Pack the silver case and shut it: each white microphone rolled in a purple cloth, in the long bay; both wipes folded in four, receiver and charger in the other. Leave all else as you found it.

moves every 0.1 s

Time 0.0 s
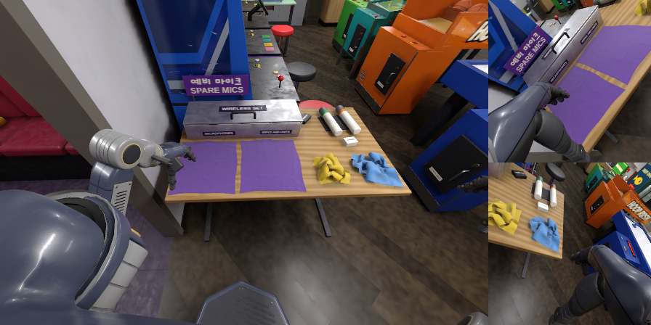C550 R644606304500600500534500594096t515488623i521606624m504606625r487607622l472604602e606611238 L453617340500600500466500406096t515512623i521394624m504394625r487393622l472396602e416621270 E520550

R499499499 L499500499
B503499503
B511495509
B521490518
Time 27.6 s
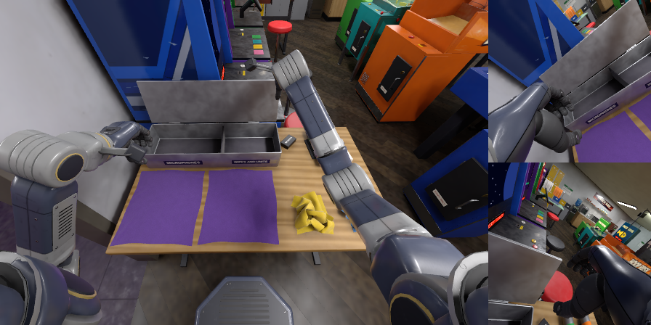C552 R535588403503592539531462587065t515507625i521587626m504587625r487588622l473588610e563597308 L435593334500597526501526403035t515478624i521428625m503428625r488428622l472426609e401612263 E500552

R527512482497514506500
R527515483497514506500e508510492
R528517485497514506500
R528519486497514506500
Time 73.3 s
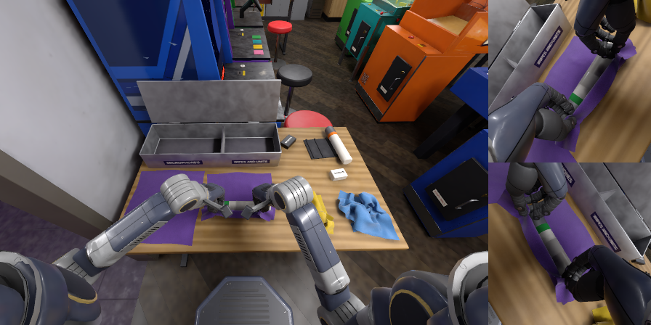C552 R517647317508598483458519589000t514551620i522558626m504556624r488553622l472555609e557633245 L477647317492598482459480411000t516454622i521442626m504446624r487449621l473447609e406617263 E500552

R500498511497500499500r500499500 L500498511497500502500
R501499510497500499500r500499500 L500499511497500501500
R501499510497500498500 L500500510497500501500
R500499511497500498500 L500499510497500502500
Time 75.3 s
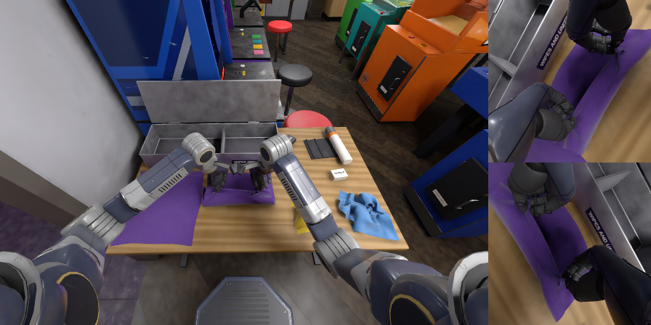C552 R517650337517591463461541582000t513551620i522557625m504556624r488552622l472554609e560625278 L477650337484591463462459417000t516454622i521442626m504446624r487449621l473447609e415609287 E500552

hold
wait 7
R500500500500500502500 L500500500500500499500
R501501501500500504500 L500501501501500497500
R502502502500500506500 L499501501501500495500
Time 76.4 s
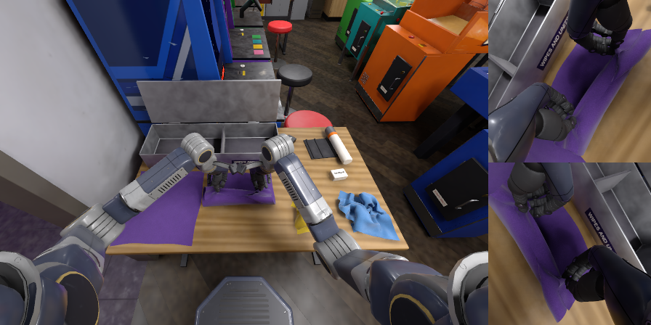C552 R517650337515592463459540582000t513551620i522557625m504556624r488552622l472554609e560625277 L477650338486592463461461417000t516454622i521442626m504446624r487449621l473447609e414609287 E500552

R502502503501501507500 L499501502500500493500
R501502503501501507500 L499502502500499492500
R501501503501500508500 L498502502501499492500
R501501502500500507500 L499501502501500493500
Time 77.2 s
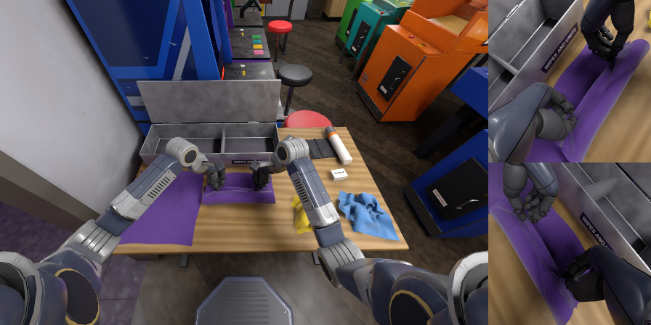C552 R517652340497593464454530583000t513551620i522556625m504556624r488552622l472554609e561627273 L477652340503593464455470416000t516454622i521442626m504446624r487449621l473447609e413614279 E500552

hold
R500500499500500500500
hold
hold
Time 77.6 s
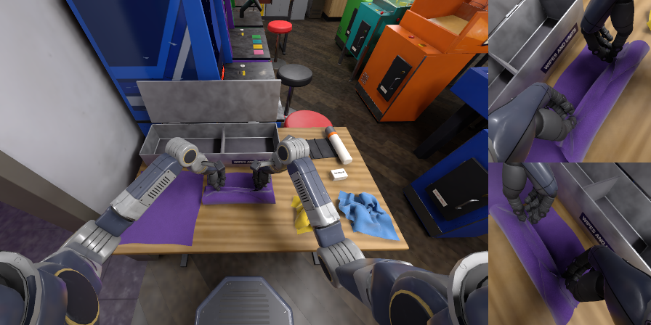C552 R517652340497593464454530583000t513551620i522556625m504556624r488552622l472554609e561627273 L477652340504593464455470416000t516454622i521442626m504446624r487449621l473447609e413614279 E500552

Rt504505497i498492496m500499499r500503500l500503500 Lt501491496i499510496m501501499r500496500l499496500
Rt502490502i499501499m500505500r500508500l500506500 Lt500506501i499500499m500494501r500492500l498491501
Rt502479504i499508500m500509501r500509500l500509500 Lt499516503i500493500m500489501r500487500l500488500
Rt503477505i500509501m500509502r500508500 Lt499519503i500492500m500489501r501492500l500491500
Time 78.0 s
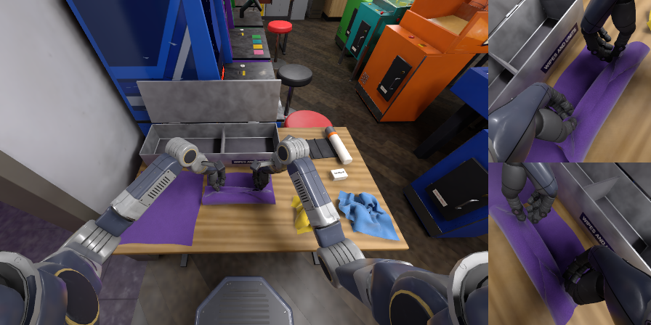C552 R517652340497593464454530583002t514542622i521559624m504560624r488559622l472560609e561627273 L477652340504593464455470416003t515459623i521441625m504441625r487441621l472439610e413614279 E500552

Rt501484503m500505501r500507500l500507500 Lt500517502r501493500l500493500
Rt500494500l500505500 Lt500507500m500498500r500496500l500496500
Rt500499500 Lt500501500
Rt500501500 Lt500498500
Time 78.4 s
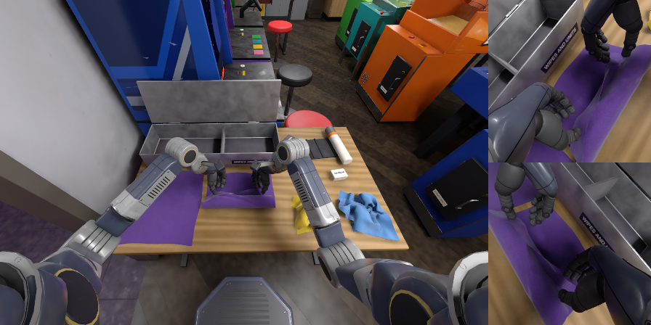C552 R517652340497593464454530583023t515528624i521566626m504565625r488566622l472567609e561627273 L477652340504593464455470416025t515474624i521434625m504434625r487434621l472432609e413614279 E500552

Lt500498500i500501500
hold
hold
hold
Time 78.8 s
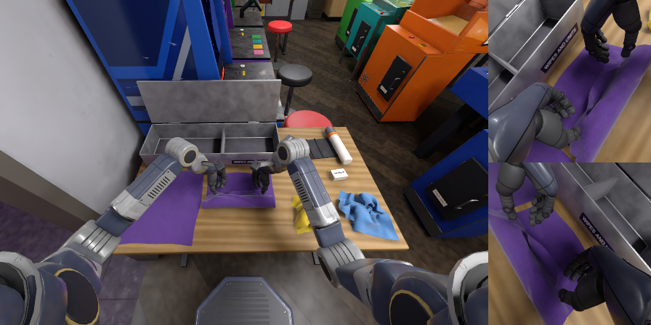C552 R517652340497593464454530583022t515528625i521566626m504565625r488566622l472568609e561627273 L477652340504593464455470416022t515472624i521435625m504435625r487434621l472432609e413614279 E500552

hold
R501494501501500500500 L499494501501499500500e497496503
R501489503502501501500 L499489503502499499500e496495504
R502483503504501502500 L499483503504499499500e496496502
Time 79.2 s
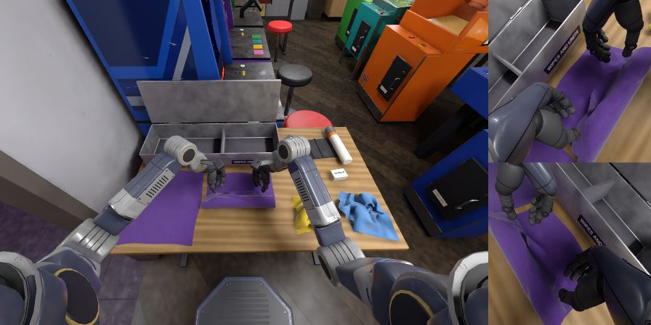C552 R517651341497594465454530584022t515528625i521566626m504565625r488566622l472568609e561626273 L477651340504594465455470416022t515472624i521435625m504435625r487434621l472432609e412613279 E500552

R503479502506502502500 L498479502506499498500e496498499
R504477499508503501500 L496477499508497499500e494501493
R505478496509504501500 L495478496510495499500e495503488
R507478493511505501500 L494478493511495499500
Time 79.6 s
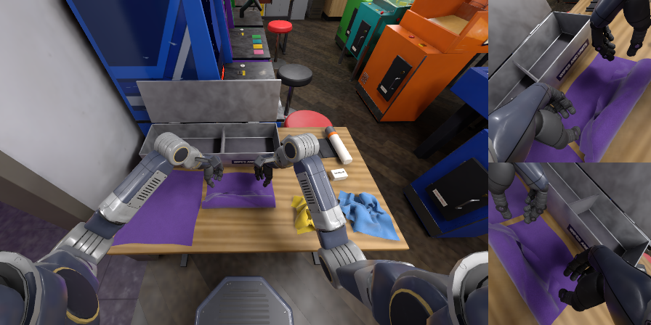C552 R518641342493597477457518589022t515528625i521566626m504565625r488566622l472568609e561627271 L475641341508597477459482411022t515472624i521435625m504435625r487434621l472432609e410613276 E500552

R508479491511505501500 L492479491511495499500
R508482490509504501500 L492481490509496500500
R508484490508504500500 L492484490508497500500
R507488492506503500500 L494488491506497500500
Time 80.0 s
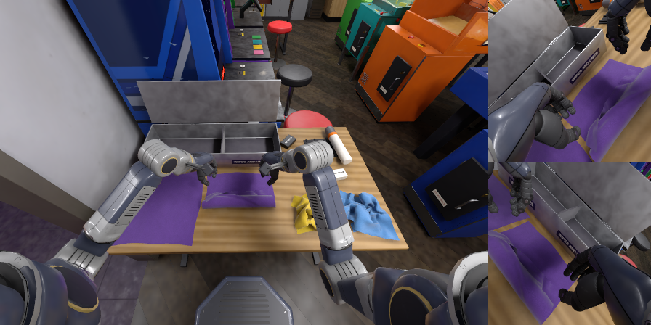C552 R522633339491599492463504593022t515528625i521566626m504565625r488566622l472568609e561630264 L472633338510599493465496407022t515472624i521435625m504435625r487434621l472432609e408616268 E500552

R504492493504502500500 L496492492504498500500
R503496496502501500500 L498496496502499500500
hold
hold
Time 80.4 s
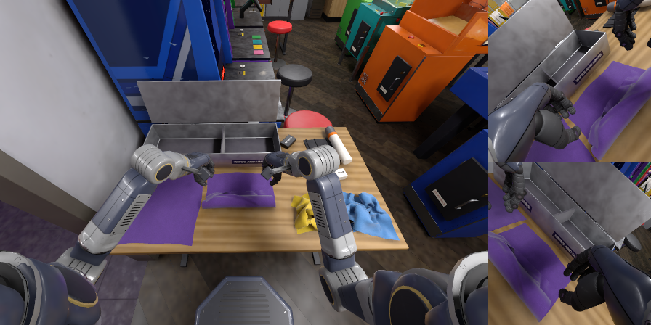C552 R523631337490599496465500594022t515528625i521566626m504565625r488566622l472568609e561630262 L470631337510599497467500406022t515472624i521435625m504435625r487434621l472432609e408618265 E500552

R500499499
hold
Rt515506500i501513501m500505502r500501500 L500499498
Rt539523491i502536498m499529505r499512502l499505500
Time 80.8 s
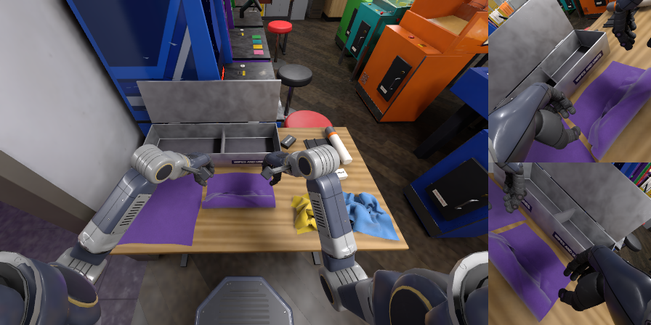C552 R523631337490599496465501594023t519529625i521569626m504566626r488566622l472568609e561630262 L470631337510599496467500406022t515472624i521435625m504435625r487434621l472432609e408618265 E500552

Rt549542476i504562483m500561496r497542499l495516499
Rt534554462i504559474m500571481r496559490l490538490
Rt502555457i503539475m501556472r496557478l490542482
Rt493535471l493532482
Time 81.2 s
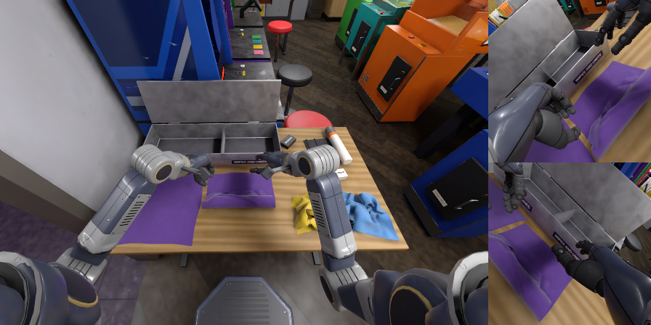C552 R523631337490599496465501594039t569586588i526637604m504642612r483626614l463604601e561630262 L470631337510599496467500406022t515472624i521435625m504435625r487434621l472432609e408618265 E500552

Rt488518485i501506493m501511490l498515488
Rt493505497m500503497r500507493l499508493
Rt516490501i500499502m500497503r500504496l501502498
Rt523487498l499504496
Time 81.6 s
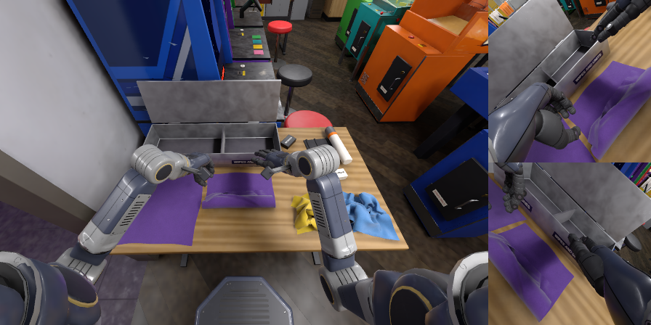C552 R523630337490599496465501594031t561601575i527643597m504652603r482642600l461621588e561630262 L470631337510599496467500406022t515472624i521435625m504435625r487434621l472432609e408618265 E500552

Rt522487498r500501499
Rt521486493i499500500r500501499
Rt519485493i500501498l500502498
Rt517485493i500502498l500502497
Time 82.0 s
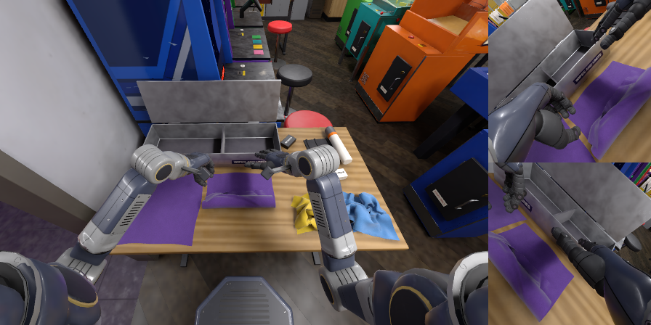C552 R523631337490599496465501594047t590583569i526641600m504650606r482643599l460624585e561630262 L470631337510599496467500406022t515472624i521435625m504435625r487434621l472432609e408618265 E500552

Rt515484494i500503497r500501500
Rt514483494
Rt512483493i500501499r500501499l499502497
Rt510483493i500498502
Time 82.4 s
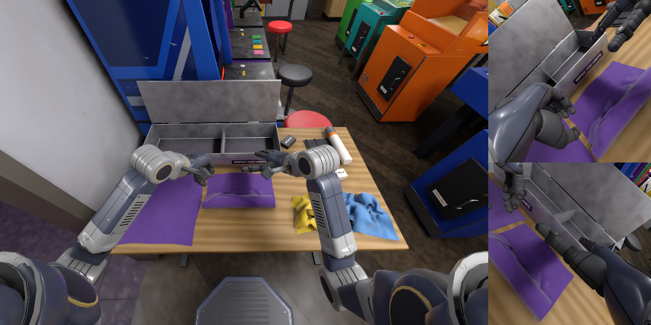C552 R523631337490599496465501594069t608563561i526644597m504650606r482644598l460624585e561630262 L470631337510599496467500406022t515472624i521435625m504435625r487434621l472432609e408618265 E500552

Rt508484493i500498502
Rt507485493l500502497
Rt507484493i500499501
R500500498501500500500t506483492 Lt500504500i500495500m500496500r500496500l500496500
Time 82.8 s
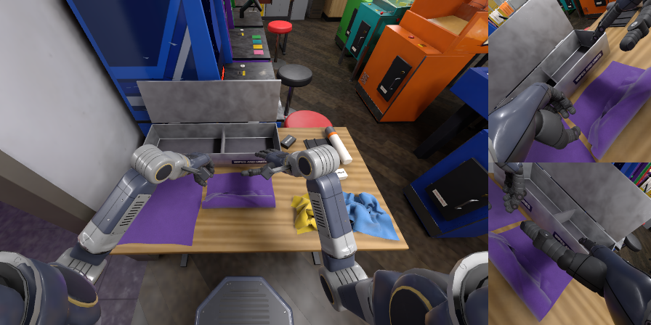C552 R523631337490599496465501594085t617546554i526641599m504650606r482645597l460624584e561630262 L470631337510599496467500406022t515472624i521435625m504435625r487434621l472432609e408618265 E500552

R496502494503502500500t505482492 L497500498501501500500t500512500i500487500m500487500r500489500l500487500
R490505488505504500500t503483492 L494501496502502500500t500520500i500480500m500482500r501485501l499480500
R484510480507505500500t502482491 L491502494503504500500t500519500i500481500m500484500r500482500l500482499
R480514476509507500500t501481490 L488503493504505500500t500513500m500488500r500486500
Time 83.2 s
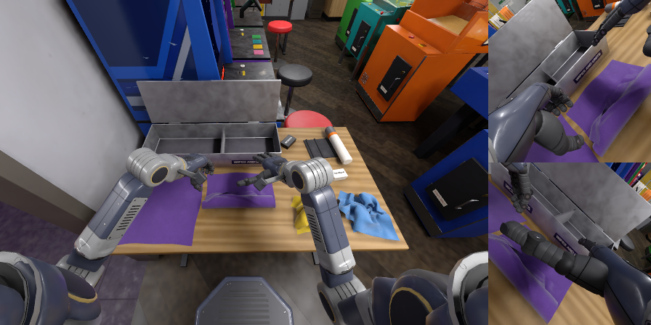C552 R519633333490599503470494595096t623522543i526641600m504650606r482645597l460624584e558632252 L468631335510600499463502407058t515490625i521416626m504417625r488418622l472412609e408619260 E500552

R479516475510508500500t500485493 L486503493504505500500e496502479
R479518476510508500500 L486503494504505501500
R480519478510507500500 L487503494504505501500
R482521480509507500500 L487503493504505500500
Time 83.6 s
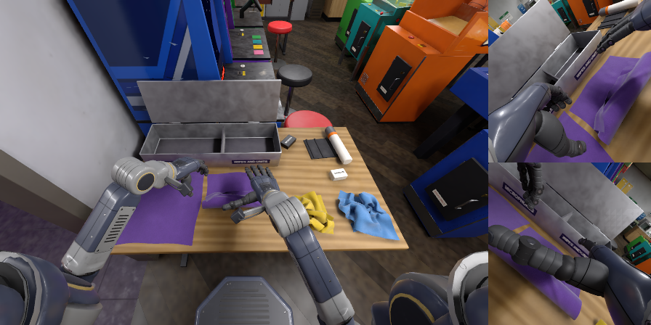C552 R510641324492598519481480596096t623508536i526641600m504650606r482645597l460624584e556631229 L462633334509599504456508410070t515496625i521411626m504411625r487410622l472409609e407620251 E500552

R483523481510508500500 L487503493504505500500
R483524481510507500500 L487503493504505500500
R484525482510507499500 L487503493504505501500
R485527484510507499500e497490478 L487503494504505501500
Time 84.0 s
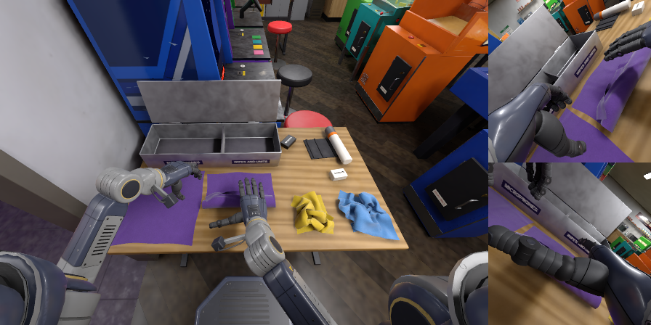C552 R502651316495594534492466594096t623507536i526641600m504650606r482645597l460624584e557627215 L456634331510599510450513415070t515496625i521411626m504411625r487410622l472409609e407620242 E500552

R487527486510506499500 L488503495503504500500
R489524488508505499500 L490502495503503500500
R492519492506504500500 L493501495502503500500
R496513495505503500500 L495501497501502500500
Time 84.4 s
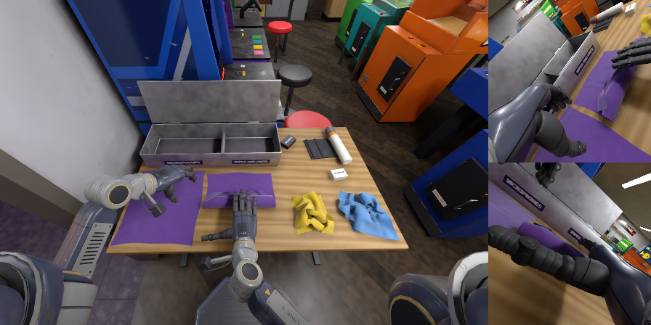C552 R497661312499590544498456590096t623507536i526641600m504650606r482645597l460625583e556625211 L452635330510599514445517418070t515496625i521411626m504411625r487410622l472409609e407619235 E500552

R498506497
L500500499
hold
hold
hold
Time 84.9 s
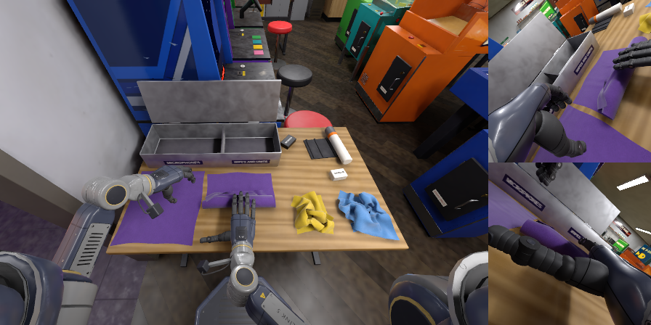C552 R496663311500588547499453588096t623507536i526641600m504650606r482645597l460625583e556625212 L451636329510599514444517419070t515496625i521411626m504411625r487410622l472409609e406619235 E500552

hold
R501501500
R501502500
R501504499
R501505499
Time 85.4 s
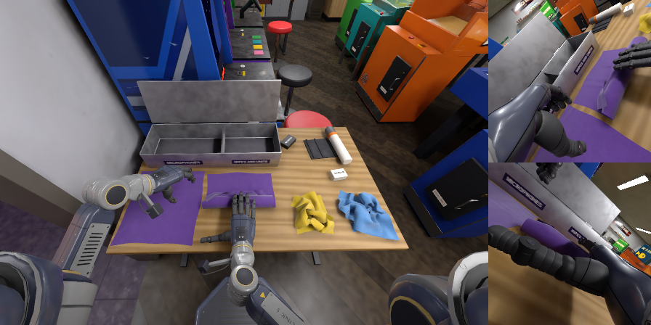C552 R496664311500588547499453588096t623507536i526641600m504650606r482645597l460625583e556625212 L451636329510599514444517419070t515496625i521411626m504411625r487410622l472409609e406619235 E500552

R501505499
R501504499
R500503499
hold
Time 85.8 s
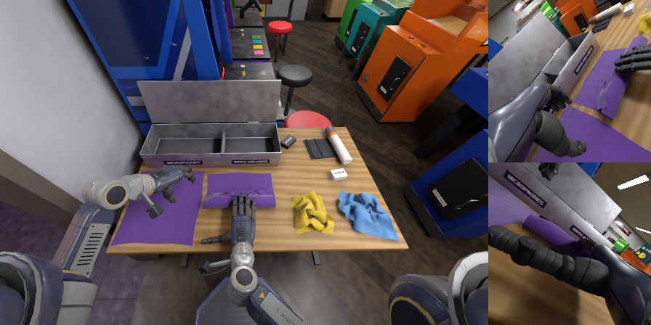C552 R496666311500588547499453588096t623507536i526641600m504650606r482645597l460625583e557626212 L451636329510599514445517419070t515496625i521411626m504411625r487410622l472409609e406619235 E500552

R501500500
R501500500
hold
hold
R501502501
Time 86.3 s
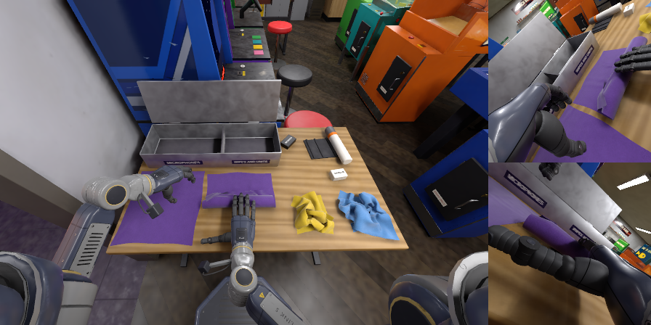C552 R496666311500588547499453588096t623507536i526641600m504650606r482645597l460625583e557626213 L451636329510599514445517419070t515496625i521411626m504411625r487410622l472409609e406619235 E500552

R501503503
R501503505
R501503507
R500503508
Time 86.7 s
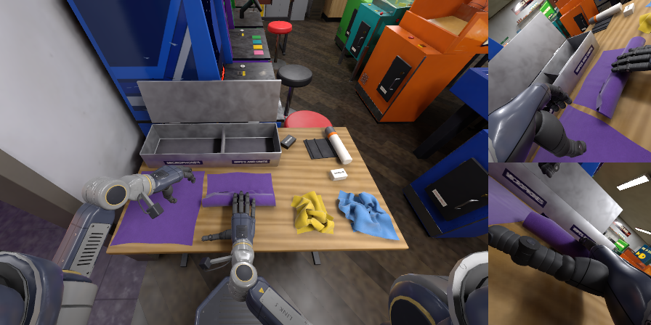C552 R496668315500588547499453588096t623507536i526643598m504650606r482645597l460625583e556627215 L451636329510599514445517419070t515496625i521411626m504411625r487410622l472409609e406619235 E500552

R500503508
R501503509
R501502509
R501502510
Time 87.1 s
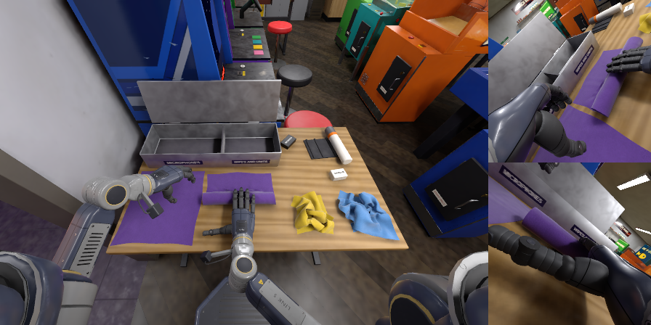C552 R496668319500588547499453588096t623507536i526643597m504650606r482645597l460625583e556628218 L451636329510599514445517419070t515496625i521411626m504411625r487410622l472409609e406619235 E500552

R500502510
R500502511
R501501511
R501501512
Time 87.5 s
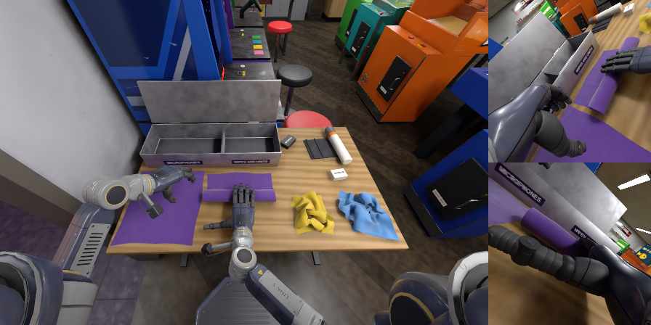C552 R496669324500588547499453588096t623507536i526643598m504650606r482645597l460625582e556630223 L451636329510599514445517419070t515496625i521411626m504411625r487410622l472409609e406619235 E500552

R501501512
R501501511i500496505
R500501510i500494506
R500501508
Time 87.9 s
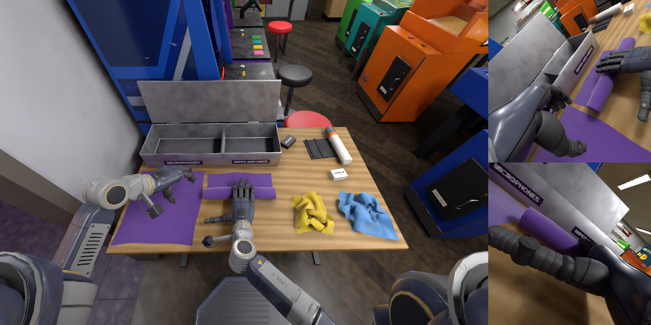C552 R496669329500588548499452588096t623507536i526642600m504650606r482645597l460625582e556631229 L451636329510599514445517419070t515496625i521411626m504411625r487410622l472409609e406619235 E500552

R501501505i500497503
Ri500498502
Ri500499500
R500501499i500499500
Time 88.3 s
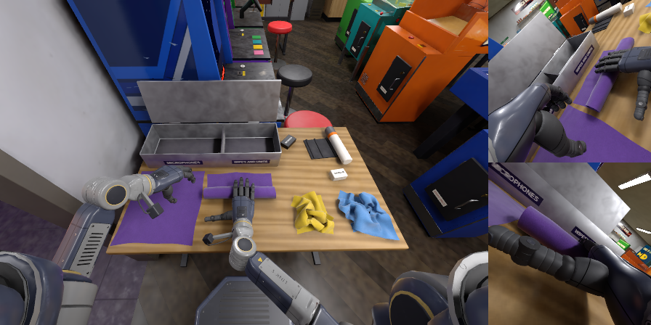C552 R496669330500588547499453588096t623507536i526639602m504650606r482645597l460626582e556631230 L451636329510599514445517419070t515496625i521411626m504411625r487410622l472409609e406619235 E500552

Ri500501499
Ri500501500l499501499
Rl499502497
Ri500500501l500500499
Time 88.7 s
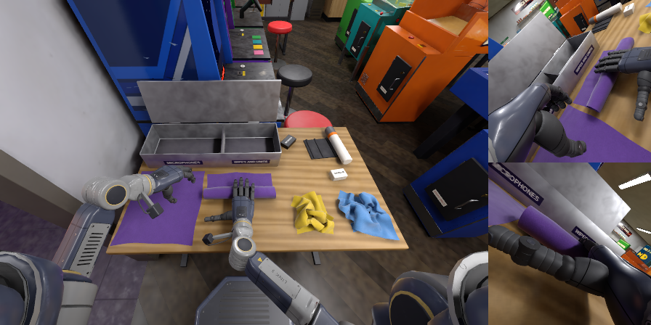C552 R496669330500588547499453588096t623507536i526641600m504650606r482645597l459627580e556632231 L451636329510599514445517419070t515496625i521411626m504411625r487410622l472409609e406619235 E500552

Rl501498502
Ri500498502l501497504
Ri500500499l501497504
R501501501i500502497
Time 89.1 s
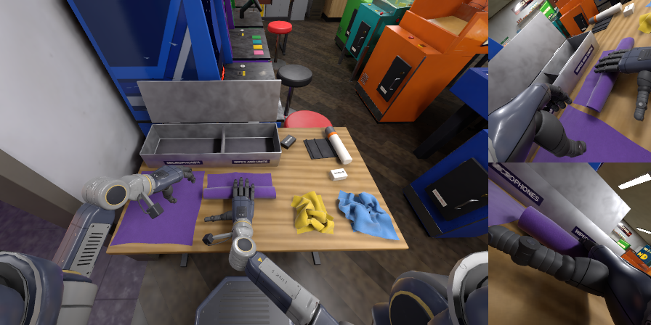C552 R496669330500588547499453588096t623507536i526642599m504650606r482645597l460624583e556631231 L451636329510599514445517419070t515496625i521411626m504411625r487410622l472409609e406619235 E500552

R501500503i500499500
R500500506i500498502
R500500508
R501500509i500499502
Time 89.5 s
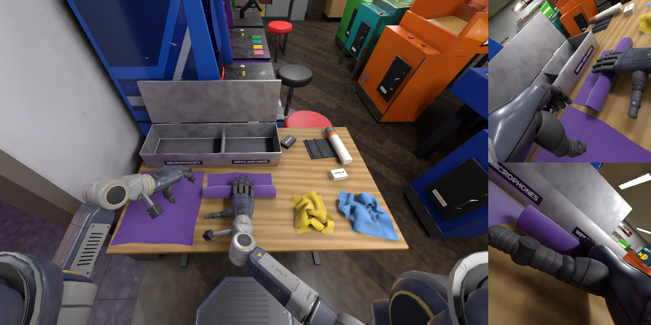C552 R496669333500588547499453588096t623507536i526640600m504650606r482645597l460623584e557632234 L451636329510599514445517419070t515496625i521411626m504411625r487410622l472409609e406619235 E500552

R501500510i500500501
R501500510
R501501510
R500501510
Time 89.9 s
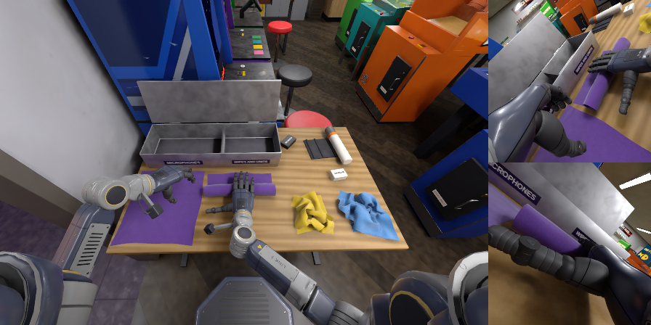C552 R496669338500588547499453588096t623507536i526641600m504650606r482645597l461623585e558633240 L451636329510599514445517419070t515496625i521411626m504411625r487410622l472409609e406619234 E500552

R500501510
R501501510i499500500
R501501510
R500500509
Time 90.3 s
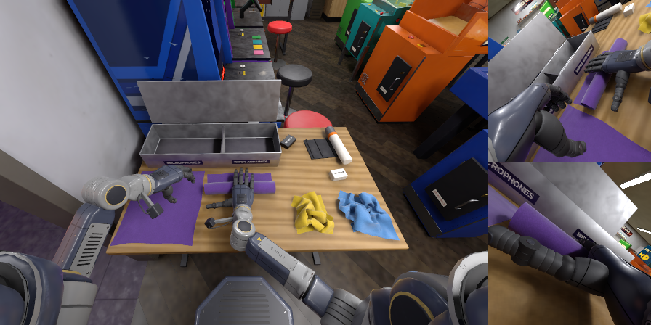C552 R496670343500588547499453588096t623507536i526642599m504650606r482645597l461623585e559633245 L451636329510599514445517419070t515496625i521411626m504411625r487410622l472409609e406619234 E500552

R500500510i500499501
R501500509
R501500508
R501500507
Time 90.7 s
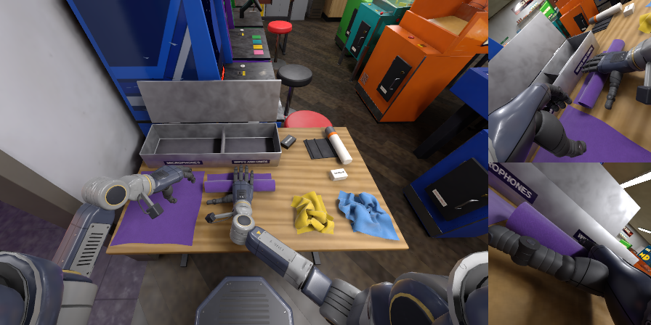C552 R496670347500588547499453588096t623507536i526641600m504650606r482645597l461623585e559632250 L451636329510599514445517419070t515496625i521411626m504411625r487410622l472409609e406619234 E500552

R501500505
hold
hold
R500498499
R501494499
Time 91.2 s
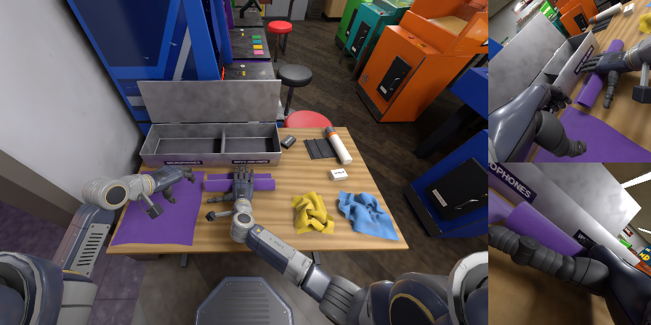C552 R496670348500588547499453588096t623507536i526641600m504650606r482645597l461623585e559632252 L451636329510599514445517419070t515496625i521411626m504411625r487410622l472409609e406619234 E500552

R501489499
R501485497
R501483493
R501485485
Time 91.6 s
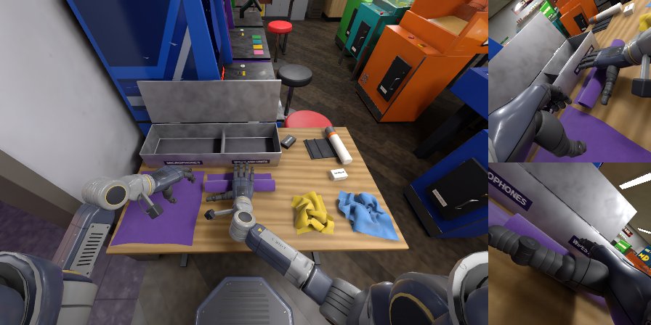C552 R496664347500588547499453588096t623507536i526641600m504650606r482645597l461623585e559632250 L451636329510599514445517419070t515496625i521411626m504411625r487410622l472409609e406619234 E500552

R501490478
R501495476
R501498478
R500500480
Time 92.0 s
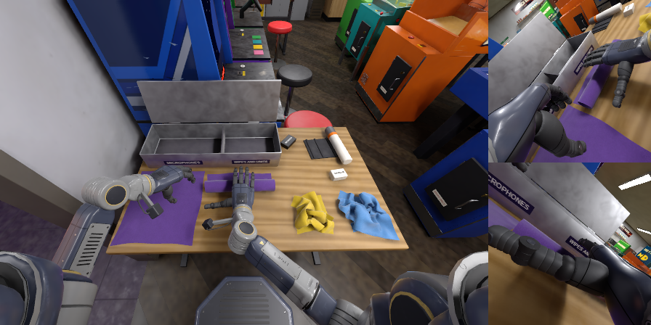C552 R496661337500588547499453588096t623507536i526641600m504650606r482645597l461623585e558633239 L451636329510599514445517419070t515496625i521411626m504411625r487410622l472409609e406619234 E500552

R501501482e494498476
R501500486
R501500490
R500500494
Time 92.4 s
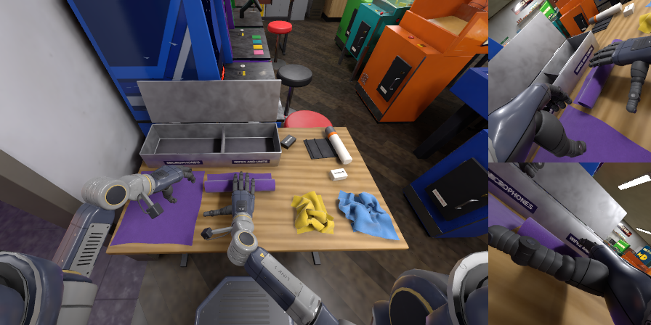C552 R496662331500588547499453588096t623507536i526641600m504650606r482645597l461623585e556632231 L451636329510599514445517419070t515496625i521411626m504411625r487410622l472409609e406619235 E500552

hold
R501500499
hold
L501499499t500503500i500497500m500497500r500497500l500497499
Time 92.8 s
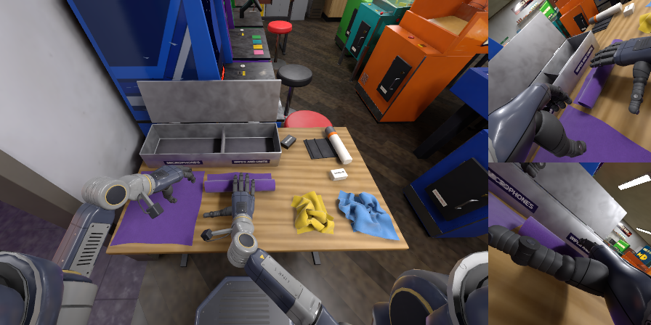C552 R496662331500588547499453588096t623507536i526641600m504650606r482645597l461623585e556631230 L451636329510599514445517419070t515496625i521411626m504411625r487410622l472409609e406619234 E500552

R505497498 L506497501501498501500
R512495496 L512496504500494501500
R519493494499500500500 L520495506499490500500
R524492492 L525494508500488500500
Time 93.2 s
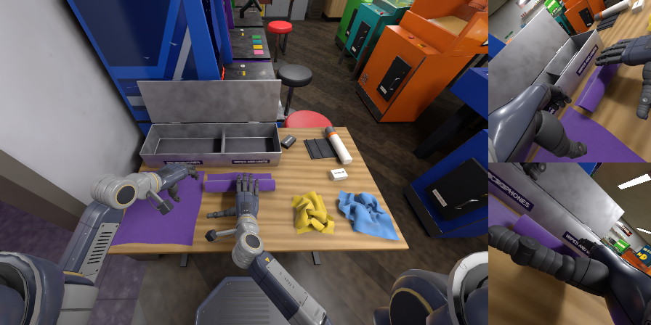C552 R501660330500589546499454589096t623507536i526641600m504650606r482645597l461623585e554630223 L455634331509599514452516414076t515499625i521408626m504408625r487407622l472406608e409621238 E500552

R526491492499500500500 L528495510500487501500
R526491492499500500500 L529496510499488501500
R527492492 L530499509499489500500
R527493491499500500500 L530502510500490500500
